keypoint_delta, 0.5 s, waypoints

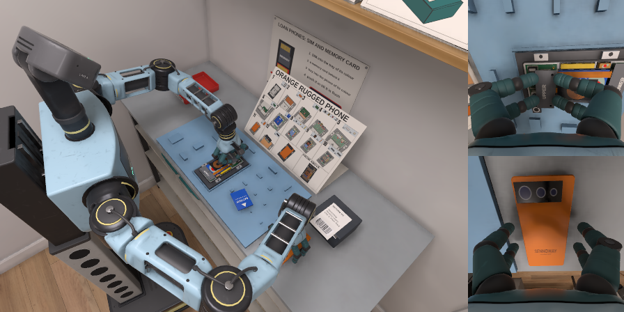R 173 873 349, 0 100 0, 62 0 -79, 94, tips 19 -55 131, 19 55 131, -19 55 131, -19 -55 131. L -4 854 674, 11 99 -1, -82 9 -57, 17, tips 19 17 109, 19 -17 109, -19 -17 109, -19 17 108. Base. Camera 900, 0 78 63, 100 -1 0

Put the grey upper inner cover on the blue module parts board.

R500500500497500503503500496t500500500i500500500m500500500r500500500 L466482540506500508481503492t500496498i500508496m500507497r500493496 B500500500
